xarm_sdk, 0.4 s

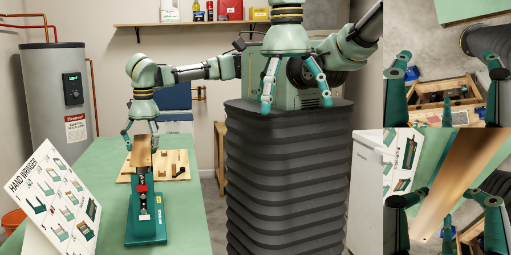R 494 -43 243, 1 -1 -100, -96 27 -1, 71, tips 0 -48 147, 35 21 146, -35 22 146. L 317 413 426, 0 0 -100, 0 -100 0, 142, tips 0 82 147, 71 -41 147, -71 -41 147. Base. Camera 747 994 539, -36 -91 -22, -93 37 -3
right.set_servo_cartesian([493.7, -43.3, 243.3, -179.3, -0.4, -105.4])
right.set_gripper_position(424)
right.move_thumb(0.0, -47.5, 146.9)
right.move_index(35.3, 21.3, 146.0)
right.move_middle(-35.4, 21.5, 146.2)
left.set_servo_cartesian([317.3, 412.5, 426.1, 179.9, 0.1, 0.1])
left.set_gripper_position(850)
left.move_thumb(0.0, 82.0, 146.6)
left.move_index(71.1, -41.0, 146.5)
left.move_middle(-71.1, -41.0, 146.5)
base.move(0.0, 0.0, 0.0)

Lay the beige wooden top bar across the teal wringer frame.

right.set_servo_cartesian([492.9, -42.7, 235.5, -179.3, -0.3, -105.4])
right.set_gripper_position(332)
right.move_thumb(0.0, -34.7, 145.3)
right.move_index(33.4, 13.3, 145.0)
right.move_middle(-33.0, 12.9, 145.1)
left.set_servo_cartesian([317.2, 412.5, 426.2, 179.9, 0.0, 0.1])
base.move(0.1, 0.1, 0.0)
